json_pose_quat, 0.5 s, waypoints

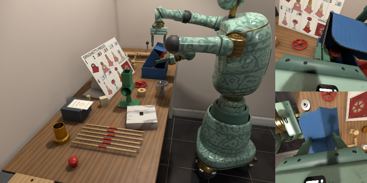R 550 10 222, 0 17 -99, 100 7 1, 70. L 532 91 134, 94 9 -32, 10 -99 2, 2. Base. Camera 245 1372 659, 28 -82 -50, -95 -31 -3
{"right": {"position": [0.550, 0.010, 0.222], "rotation": [0.058, -0.681, -0.728, -0.059], "gripper": 0.070}, "left": {"position": [0.532, 0.091, 0.134], "rotation": [0.023, -0.810, -0.047, -0.584], "gripper": 0.002}, "base": [0.000, 0.000, 0.000]}

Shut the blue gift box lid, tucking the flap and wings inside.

{"right": {"position": [0.572, 0.011, 0.190], "rotation": [0.057, -0.681, -0.728, -0.059], "gripper": 0.064}, "left": {"position": [0.533, 0.091, 0.135], "rotation": [0.023, -0.811, -0.048, -0.582], "gripper": 0.004}}
